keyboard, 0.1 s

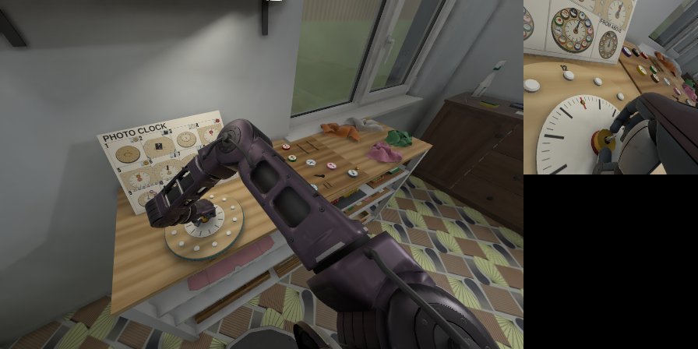R -194 520 346, 2 100 3, 52 -4 86, 12, tips 14 22 91, 15 55 92, 5 37 58, -8 34 52, -18 34 47. Base. Camera 556, 0 67 74, 100 0 0

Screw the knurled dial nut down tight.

> e2 x12
